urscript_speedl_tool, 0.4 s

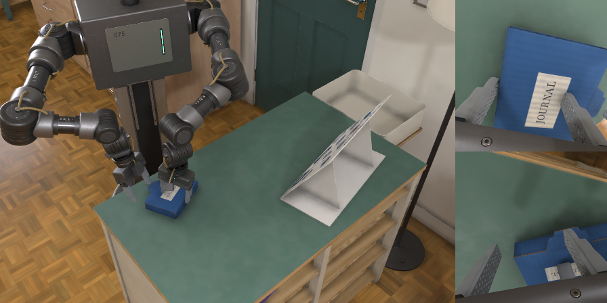R -305 1142 1053, 25 96 -11, 40 0 92, 80. L -187 1152 1042, -12 99 5, -91 -13 40, 80. Base. Camera 1972, -1 68 74, 100 1 0

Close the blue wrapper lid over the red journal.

speedl(in_tool([-0.013, 0.097, -0.017, 0.00, 0.16, -0.01]), a=5) # right
rq_move(69) # right
speedl(in_tool([0.000, -0.028, -0.017, 0.00, 0.00, 0.00]), a=5) # left
rq_move(71) # left
set_base([0.000, 0.000, 0.000])
